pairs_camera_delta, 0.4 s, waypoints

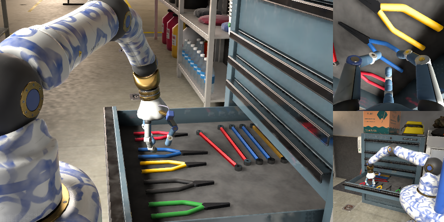R -24 97 1220, 15 92 37, -98 17 -4, 43, tips 0 -27 146, 26 15 146, -27 16 146. Camera 574, 2 -93 -36

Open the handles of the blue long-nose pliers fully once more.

position x=-19 y=+2 z=-2 rotation rx=-0.7 ry=-2.2 rz=+5.7 grip=-13 thumb thumb_x=+0 thumb_y=+8 thumb_z=+0 index index_x=-6 index_y=-3 index_z=+0 middle middle_x=+4 middle_y=-3 middle_z=+0
